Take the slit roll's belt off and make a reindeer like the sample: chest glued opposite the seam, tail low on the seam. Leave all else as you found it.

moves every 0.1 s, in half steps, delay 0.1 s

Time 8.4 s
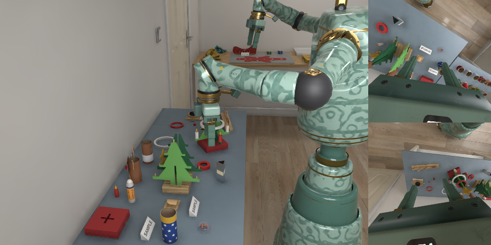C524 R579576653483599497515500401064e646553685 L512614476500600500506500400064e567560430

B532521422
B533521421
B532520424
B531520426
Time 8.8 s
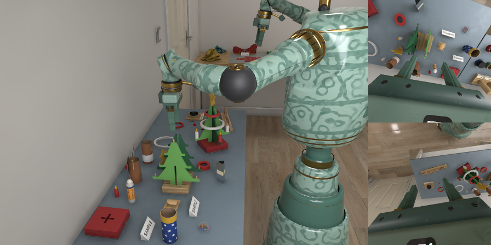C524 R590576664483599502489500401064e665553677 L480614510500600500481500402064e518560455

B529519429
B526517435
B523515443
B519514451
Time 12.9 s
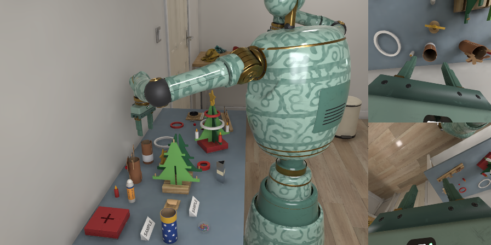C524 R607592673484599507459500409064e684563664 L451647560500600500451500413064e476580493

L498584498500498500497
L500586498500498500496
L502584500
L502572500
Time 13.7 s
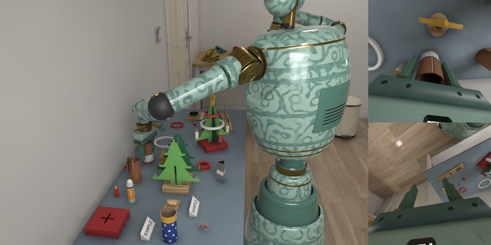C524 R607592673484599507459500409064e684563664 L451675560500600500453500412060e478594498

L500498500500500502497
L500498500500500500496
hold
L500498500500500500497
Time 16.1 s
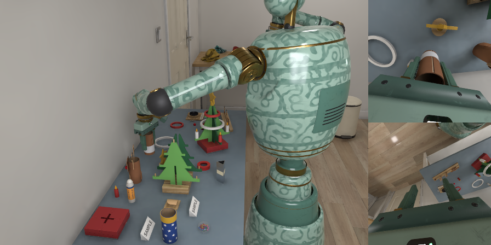C524 R600592669476597501471494405064e680565666 L455662566503600503442504419049e476590499

R404490449488452532500 L553432579511550490500
R402488447491454536497 L555432579513550490500
R404490447491454538500 L557432579515550492500
R404488447491456540500 L557430579515550492500
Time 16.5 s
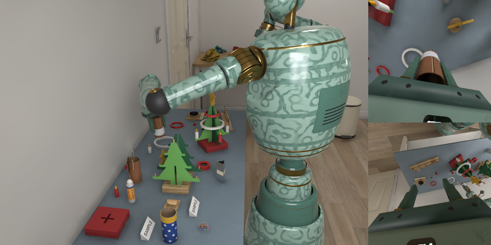C524 R580590658458589482507483402061e668571671 L466648583512599509417514445049e474593508

R404488447494458543500 L559430577517548494500
R404488449498460545500 L562432572517548494500
R404486447500462546500 L568430567520548495500
R410486450500464546500 L570430565520548495500
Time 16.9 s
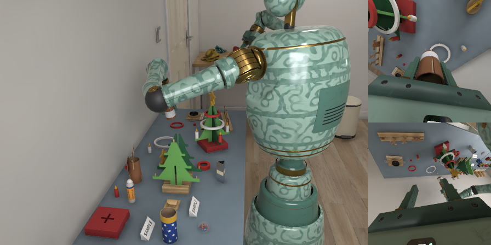C524 R563588649444575466537486408061e658579673 L478636597519597514406522475049e473594518

R430488461499472538500 L573430563522548495500
R454492474500482526500 L577430558524546497500
R478496485 L580430554524546499500
R493498493499498506500 L584428551524546499500
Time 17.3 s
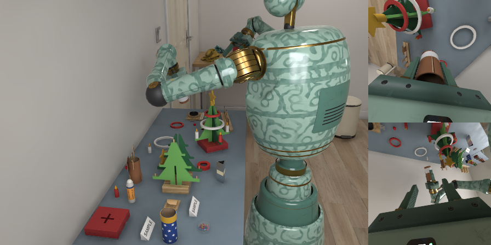C524 R548585641434559453557499418061e646590672 L493621610528594520404526513049e472593531

L585430547526546498500e511500567
R500500502500500500500 L585432543526544498500e515502567
L587430543528544500500e518498570
L589430542529544502500e520492572
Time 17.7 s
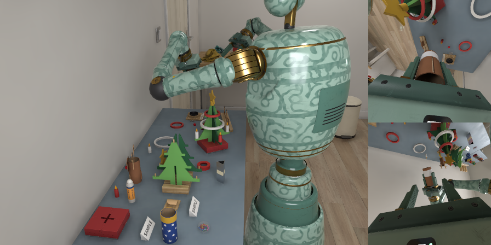C524 R547585640433557452558500419061e645591671 L510607620536590526415521548049e474592545

L588430540529542502500e524492573
L584432539529540502500
R502498498 L567448529524532501500
L545464520518522500500
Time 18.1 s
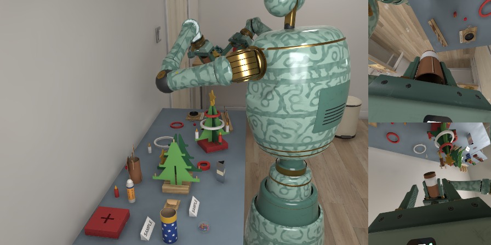C524 R546585640434558452558500419061e645591671 L530591630545584532436505577049e481589563

L521482509508510501500
hold
hold
hold
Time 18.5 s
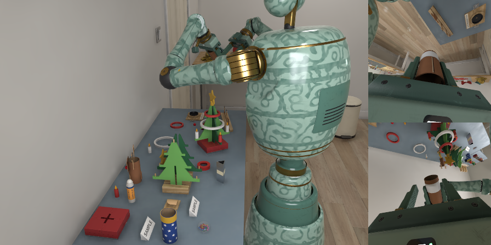C524 R546585640433558452558500419061e645590671 L535588632546582533442500581049e482588566

L500500498502500498500
hold
L500500498500500500500
hold
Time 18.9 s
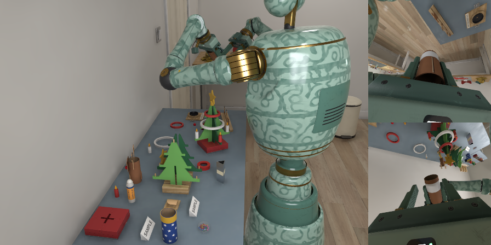C524 R546585640433558452558500419061e645591671 L534588632547582534442500581049e482589565

R497502496 L502498500
R481520480
R463536463
R456542460
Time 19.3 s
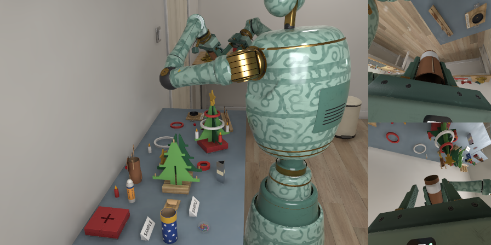C524 R545587639434558452558500419061e644592671 L535588632547582533442500581049e482589565

R459536465502500500500
R477522481
hold
hold
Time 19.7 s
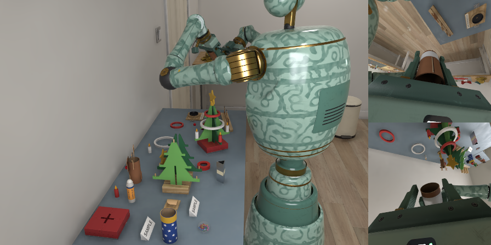C524 R537594632434558453558500419061e637596669 L535588632547582533442500581049e482589565

R502498500500500500497
hold
R500498498500500500497
hold
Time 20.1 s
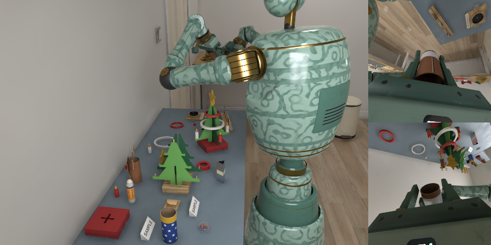C524 R537594632434558453558500419055e637596669 L535588632547582533442500581049e482589565

R500500500500500500497
R500500500
R502498500500500500497
R502498498
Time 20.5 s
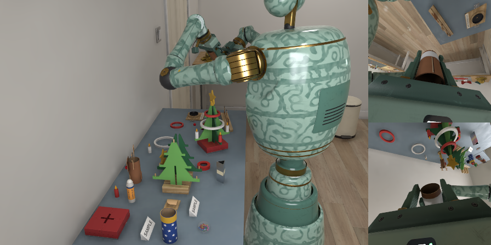C524 R537594632434558453558500419052e637596669 L535588632547582533442500581049e482589565

R502498498500500500497
R500500498
R500500500500500500497
hold
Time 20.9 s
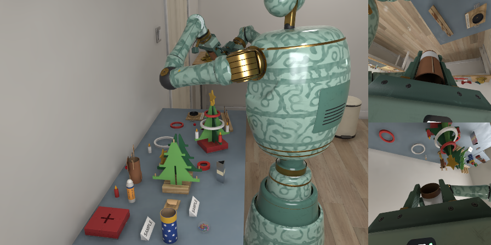C524 R537594632434558453558500419046e637596669 L535588632547582533442500581049e482589565

hold
hold
L491484493
L482466484
L473452479
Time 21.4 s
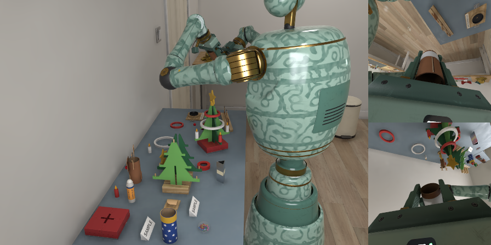C524 R537594632434558453558500419046e637596669 L533586631547582533442500581049e480586564

L470446476e484460486
L468444476
L469444478
L468442476
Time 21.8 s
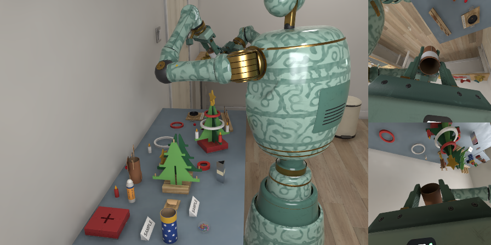C524 R537594632434558453558500419046e637596669 L527575627547582534442500581048e477577560

L468448476
L458470472494494501500
L446504471488486500500
L433540467482478500500e480512444
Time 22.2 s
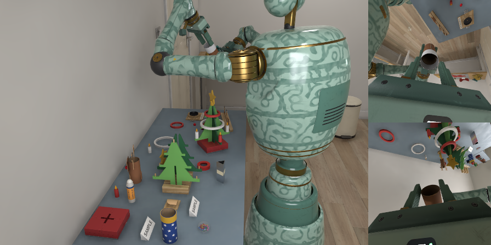C524 R537594632434558453558500419046e637596669 L519567621546583533439502579047e473571553

L427566466478472501500e484526444
L425576466478470501500
L425578466478470501500
L424578464478468501500
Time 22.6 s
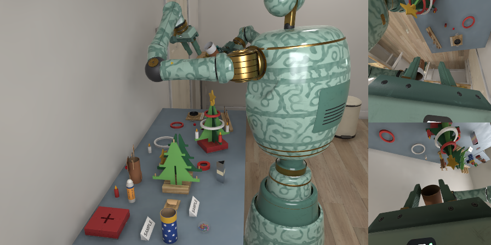C524 R537594632434558453558500419045e637596669 L503580614540587529425513565047e470577541

L424580462478466503500
L428582459478468503500
L431582457478468505500
L435584456480466505500
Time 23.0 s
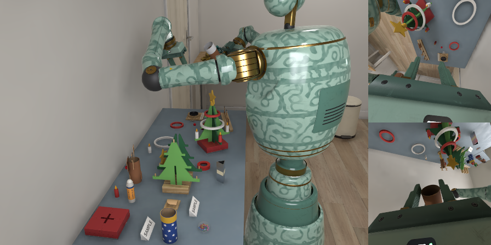C524 R537594632434558453558500419045e637596669 L488597606533592523412521543047e469581529

L439586454480466505500
L443586451482466504500e507526451
L446586447483466506500
L452586446485466506500
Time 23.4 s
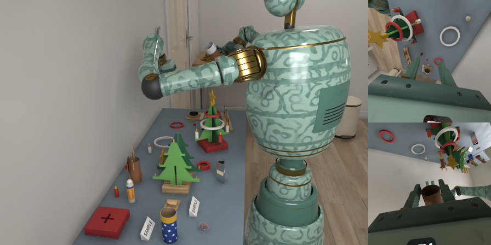C524 R537594632434558453558500419045e637596669 L475616597525595518404522517047e471586517

L456588443485466506500
L458590441485464508500
L462588441485464508500
L464590440487464508500
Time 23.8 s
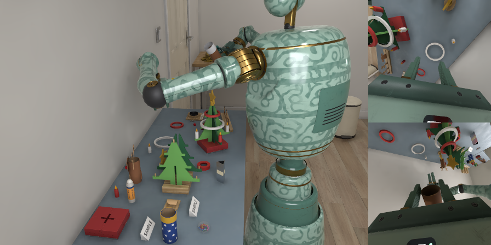C524 R537594632434558453558500419045e637596669 L467632586517598513402518493047e472587509

L466590440487464508500
L465590438487464510500
L465590438489464510500
L466588440489464510500
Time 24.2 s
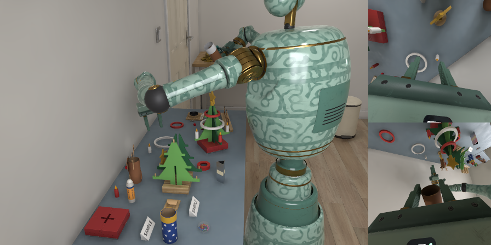C524 R537594632434558453558500419045e637596669 L458654572508600506407509463047e475589500

L468586442489466510500
L475568453493474509500
L483546468497482506500
L490520485499490504500
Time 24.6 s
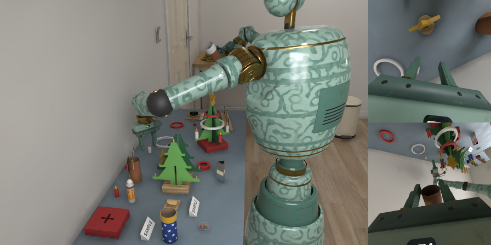C524 R537594632434558453558500419045e637596669 L452670561501600501417501444047e477591498

hold
hold
L502498500
L502502498
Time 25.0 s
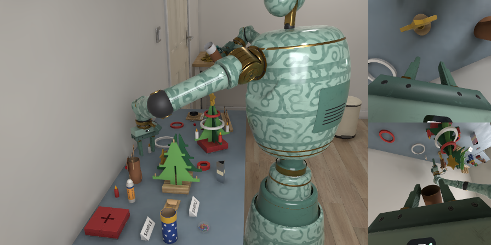C524 R537594632434558453558500419045e637596669 L451671560500600500419500441047e477591498

L502520500
L500538500
L500536500
L502522500
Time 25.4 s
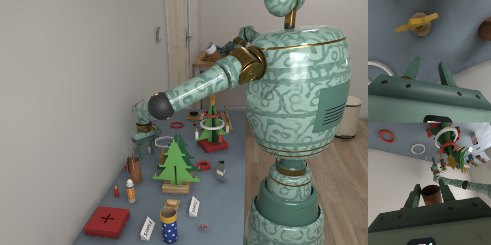C524 R537594632434558453558500419045e637596669 L451677560500600500419500442047e478594499

hold
hold
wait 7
L500502500
hold
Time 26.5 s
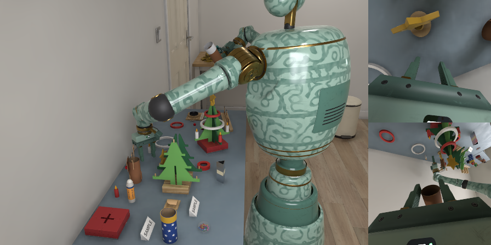C524 R537594632434558453558500419045e637596669 L451678560500600500419500442047e478595499

hold
hold
L502498498500500500515
hold
L500500500
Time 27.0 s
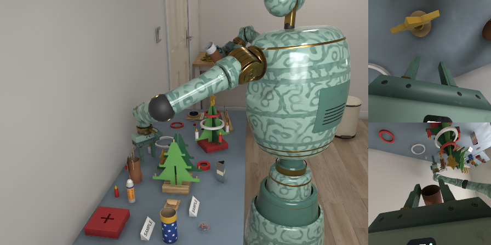C524 R537594632434558453558500419045e637596669 L451679560500600500419500442047e478595499

hold
hold
hold
L504470501500502500500
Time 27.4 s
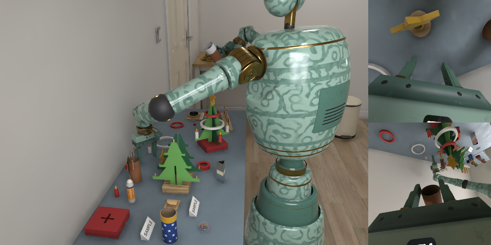C524 R537594632434558453558500419045e637596669 L451679560500600500419500442062e478595499

L511440507502506498500
L528420524505518495500
L546414540507530491500
L555408551509536491500
